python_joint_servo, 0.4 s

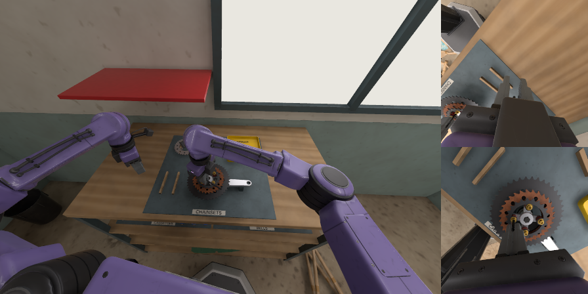R joints 85 -7 98 79 -56 -120 -124, 414 147 107, 0 0 -100, 94 -35 0, 4. L joints 112 92 74 120 -48 -118 -155, 398 407 122, 0 0 -100, 68 74 0, 22. Torso joints 731. Base. Head 13 46. Camera 129 18 598, 68 15 -72, 22 -98 0
right.servo_j([1.491, -0.121, 1.704, 1.372, -0.971, -2.090, -2.166])
right.gripper.move(0.004)
left.servo_j([1.954, 1.605, 1.299, 2.091, -0.833, -2.060, -2.698])
left.gripper.move(0.022)
torso.move(0.731)
base.move(0.000, 0.000, 0.000)
head.move(0.220, 0.800)

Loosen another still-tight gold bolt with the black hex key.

right.servo_j([1.557, -0.123, 1.674, 1.352, -0.914, -2.058, -1.992])
right.gripper.move(0.000)
left.servo_j([1.953, 1.604, 1.298, 2.089, -0.833, -2.059, -2.700])
head.move(0.218, 0.801)
